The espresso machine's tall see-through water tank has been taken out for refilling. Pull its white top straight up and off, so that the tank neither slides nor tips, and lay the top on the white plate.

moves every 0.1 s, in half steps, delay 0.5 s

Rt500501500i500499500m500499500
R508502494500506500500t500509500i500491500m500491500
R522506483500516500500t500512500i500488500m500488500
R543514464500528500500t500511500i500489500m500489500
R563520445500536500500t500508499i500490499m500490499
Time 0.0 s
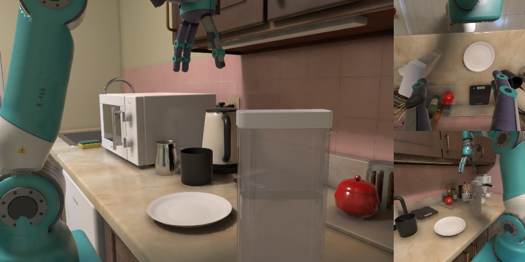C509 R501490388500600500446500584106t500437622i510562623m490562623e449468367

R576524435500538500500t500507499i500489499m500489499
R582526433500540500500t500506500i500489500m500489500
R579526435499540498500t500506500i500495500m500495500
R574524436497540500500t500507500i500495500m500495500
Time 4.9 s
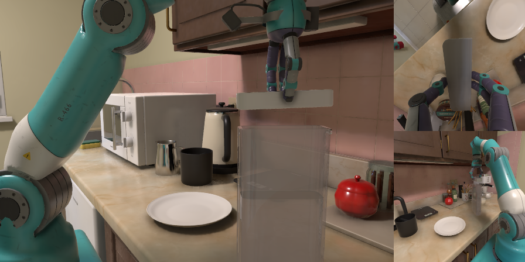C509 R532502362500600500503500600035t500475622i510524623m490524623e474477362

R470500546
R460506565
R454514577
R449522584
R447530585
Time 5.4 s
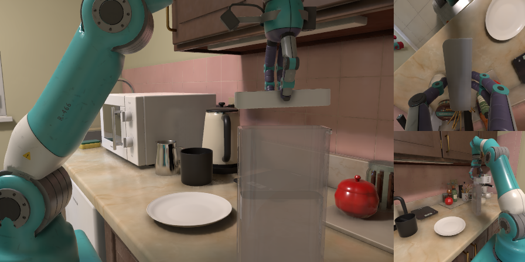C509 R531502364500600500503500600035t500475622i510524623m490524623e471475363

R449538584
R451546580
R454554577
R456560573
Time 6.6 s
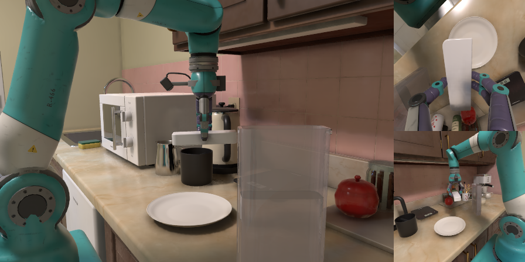C509 R502531412500600500503500600035t500475622i510524623m490524623e450468373

R496560508
R498548504
R498532501
R500518500
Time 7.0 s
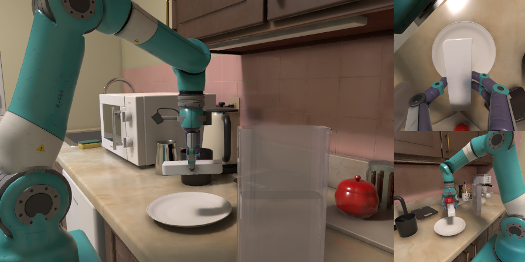C509 R497549420500600500503500600035t500475622i510524623m490524623e452470378

R500510500
R500506500
hold
hold
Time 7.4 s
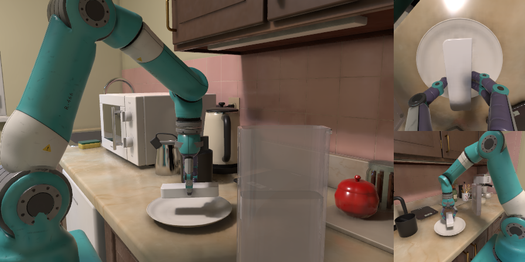C509 R496560421500600500503500600035t500475622i510524623m490524623e455471381

hold
R500512500
R500524500
R500528500
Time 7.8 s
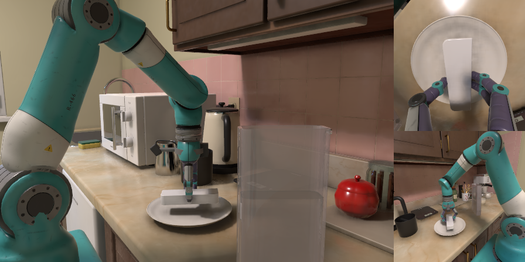C509 R496562421500600500503500600035t500475622i510524623m490524623e456472381

R500524500
R500518500
R500512500
hold
Rt500519494i500486496m500487497
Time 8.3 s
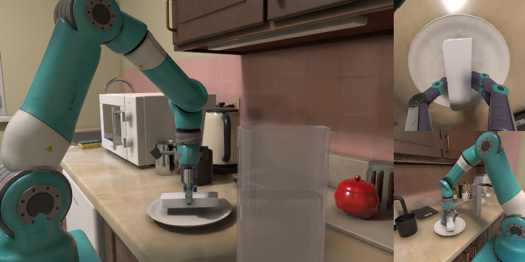C509 R496565421500600500503500600035t500475622i510524623m490524623e457472383

hold
hold
Rt500510498i500493499m500493499
R502500499t500499500i500500501m500499500
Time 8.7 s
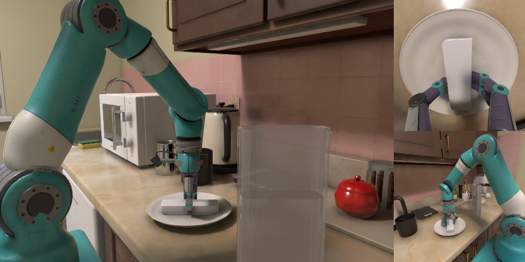C509 R496568421500600500503500600035t500475622i510524623m490524623e458473384

Rt500498500i500501500m500501500
R500498500t500497500i500502500m500503500
R500494500t500497500i500504500m500504500
R500484500t500493500i500508500m500508500
R500462500t500487500i500514500m500513500
R500440500m500512500
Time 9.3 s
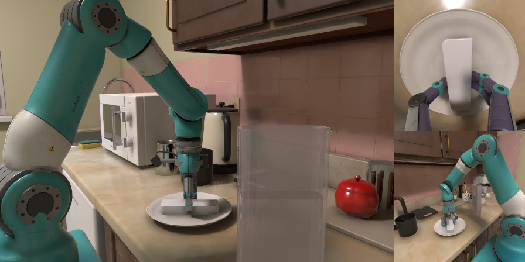C509 R496568421500600501503499600037t500473622i510525623m490525623e458473384

R500418500
R501408502
R500418500
R500440500
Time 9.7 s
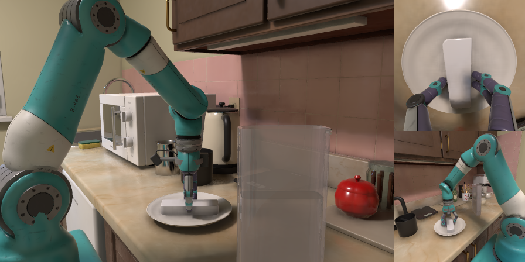C509 R496566421500600500503500600048t500468622i510530623m490530623e456472382

R500468500
hold
hold
hold
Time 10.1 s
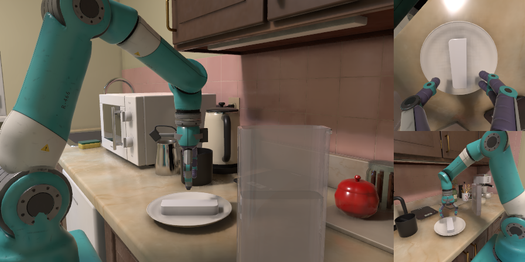C509 R496546421501600501503499600067t500459622i510540623m490540623e451469377

hold
hold
hold
hold
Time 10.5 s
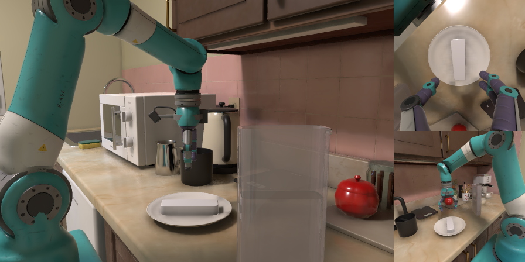C509 R496542421500600500503500600067t500459622i510540623m490540623e450469376

hold
hold
hold
hold
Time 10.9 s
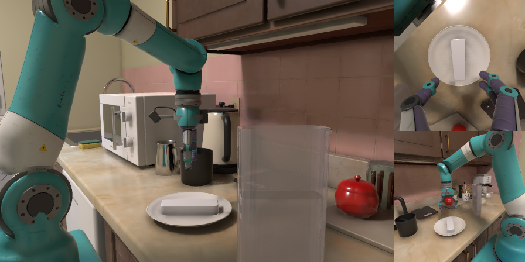C509 R496542421500600500503500600067t500459622i510540623m490540623e450469376

hold
hold
hold
hold
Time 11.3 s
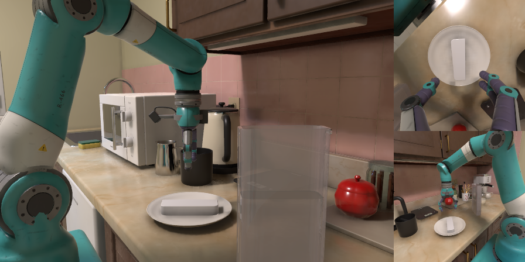C509 R496542421500600500503500600067t500459622i510540623m490540623e450469376

done
